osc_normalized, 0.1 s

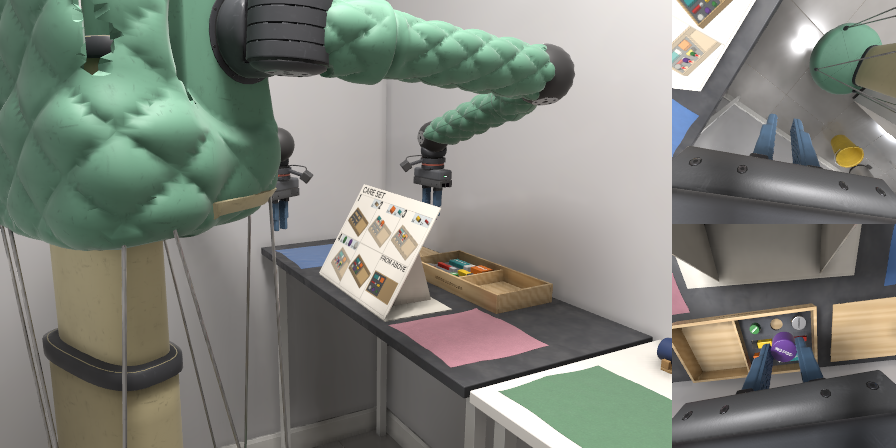R 846 -62 205, 0 1 -100, 33 94 1, 31. L 467 170 200, 0 0 -100, -100 -1 0, 20. Base. Camera -631 -905 537, 76 61 -21, 63 -78 -1

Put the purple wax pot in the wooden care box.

[0.015, -0.045, -0.143, 0.000, -0.002, 0.097, 1.00, 0.000, 0.000, 0.000, 0.000, 0.000, 0.000, 0.64, 0.000, 0.000, 0.000]
